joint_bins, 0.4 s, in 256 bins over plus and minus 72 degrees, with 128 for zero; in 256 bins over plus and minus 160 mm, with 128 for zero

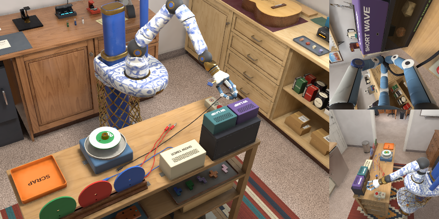R joints -55 32 -42 114 7 -14 -135, 646 163 188, 86 4 -51, -48 42 -77, 6, tips 0 -11 144, 9 6 145, -10 6 145. Torso joints 542. Base. Camera 1528 -1180 1385, -55 53 -64, 66 75 5

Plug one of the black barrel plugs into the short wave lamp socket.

132 128 130 128 125 127 129 56 128 128 128 128 128 128 128 128 128 128 128 128 128
